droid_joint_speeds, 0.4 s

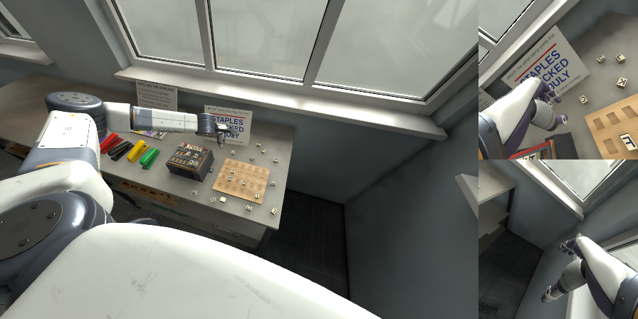R joints 16 141 -51 130 -40 8 159, 346 -471 304, 0 0 -100, 100 0 0, 96, tips 15 -12 123, 21 106 124, 4 106 125, -13 107 122, -28 104 102. L joints 79 58 -107 100 39 -49 76, 584 306 98, -1 0 -100, -99 -14 1, 15, tips 15 -25 125, 15 -68 126, 6 -43 73, -10 -40 66, -21 -40 59. Torso joints 752. Base. Head 22 53. Camera 119 28 676, 56 23 -80, 38 -93 0

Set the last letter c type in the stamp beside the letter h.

[0.01, 0.01, 0.00, 0.01, 0.00, 0.00, 0.00, 0.00, 0.000, 0.000, 0.000, 0.000, 0.000, 0.000, 0.000, 0.000, 0.000, 0.000, 0.000, 0.000, 0.000, 0.000, 0.000, -0.14, -0.36, -0.03, -0.32, -0.13, 0.03, 0.21, 0.84, 0.000, 0.000, 0.000, 0.000, 0.000, 0.000, 0.000, 0.000, 0.000, 0.000, 0.000, 0.000, 0.000, 0.000, 0.000, -0.001, 0.000, 0.000, 0.000, 0.00, 0.00]
